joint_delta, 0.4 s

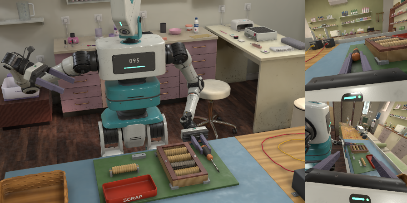R joints -39 57 79 121 -37 93 -49, 265 -317 353, 32 86 -40, 94 -32 7, 128. L joints -35 29 -17 115 -100 -32 -62, 419 266 25, 100 3 -5, 3 -100 0, 29. Torso joints 377. Base. Camera 1748 -248 927, -89 18 -42, 21 98 -3

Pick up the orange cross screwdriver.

L494497510517518511478471 B500500500
